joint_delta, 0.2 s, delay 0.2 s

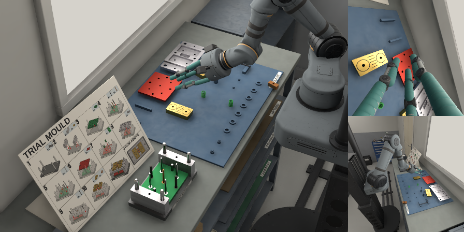R joints 77 -114 33 134 44 -50 81, 548 53 126, 79 15 -59, 52 34 78, 31. Torso joints 783. Base. Camera -127 1411 1331, 34 -66 -67, -89 -45 -1

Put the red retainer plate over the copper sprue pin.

R593411693438632240795500 T498
